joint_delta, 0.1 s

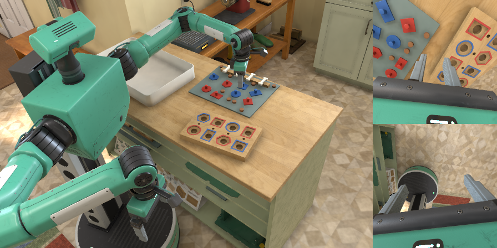R joints 126 60 -107 107 -69 98 -134, 523 -335 1133, 0 0 -100, 0 -100 0, 110. L joints 107 72 -101 104 -83 94 -141, 535 447 1021, 0 0 -100, 13 -99 0, 33. Torso joints 603. Base. Camera 850 -691 1882, -35 65 -68, 92 39 -10

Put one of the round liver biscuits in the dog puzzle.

R500499500499500501500500 L474520462496468445482500 T499 B500500500
